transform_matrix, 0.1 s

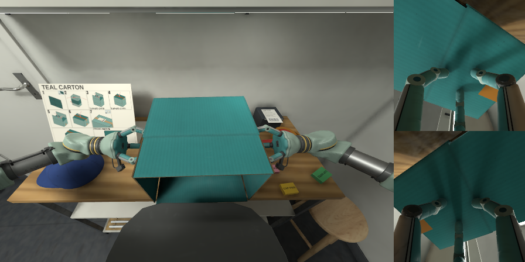R 410 -180 999, -1 100 -1, -59 0 81, 56, tips 0 -36 147, 31 18 146, -32 17 147. L 408 156 1000, 2 -100 0, 59 1 -81, 48, tips 0 33 146, 28 -16 146, -28 -14 145. Base. Head 0 45. Camera 106 0 1366, 71 0 -71, 0 -100 0
right matrix: -0.810 -0.586 -0.013 0.410 -0.017 0.001 1.000 -0.180 -0.586 0.811 -0.011 0.999; gripper: 0.056; thumb: 0.000 -0.036 0.147; index: 0.031 0.018 0.146; middle: -0.032 0.017 0.147
left matrix: -0.808 0.588 0.021 0.408 -0.016 0.013 -1.000 0.156 -0.588 -0.809 -0.001 1.000; gripper: 0.048; thumb: 0.000 0.033 0.146; index: 0.028 -0.016 0.146; middle: -0.028 -0.014 0.145
base: 0.000 0.000 0.000
head: 0.000 0.780

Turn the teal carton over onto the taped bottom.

right matrix: -0.957 -0.289 -0.008 0.411 -0.009 0.005 1.000 -0.178 -0.289 0.957 -0.007 0.995; gripper: 0.057; index: 0.030 0.018 0.148; middle: -0.033 0.020 0.147
left matrix: -0.956 0.292 0.011 0.408 -0.008 0.009 -1.000 0.149 -0.292 -0.956 -0.006 0.998; gripper: 0.053; thumb: 0.000 0.034 0.146; index: 0.029 -0.017 0.146; middle: -0.030 -0.017 0.146
head: -0.002 0.780
